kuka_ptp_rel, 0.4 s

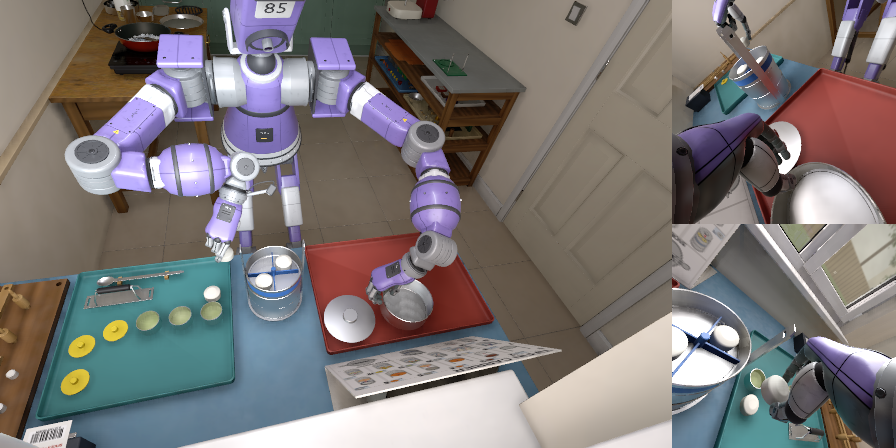R joints 108 37 -100 134 41 -115 107, 418 -142 172, 0 -28 -96, 95 -31 9, 20, tips 15 22 124, 15 69 126, 7 45 63, -10 42 56. L joints 106 43 -96 60 118 -73 -93, 553 267 93, 4 17 -98, 20 96 18, 22, tips 15 -28 124, 21 -66 125, 4 -65 125, -12 -66 122. Torso joints 415. Base. Camera 990 -51 879, -65 22 -73, 22 97 10

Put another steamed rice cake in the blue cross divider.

R: PTP_REL {A1 13.18, A2 -17.37, A3 -7.73, A4 -6.10, A5 25.11, A6 0.11, A7 26.51}
R: GRIP(5.0)
L: PTP_REL {A1 -0.49, A2 -0.34, A3 -0.09, A4 -0.60, A5 0.11, A6 0.15, A7 -0.37}
L: GRIP(21.7)
SET_torso({t1 2.6})
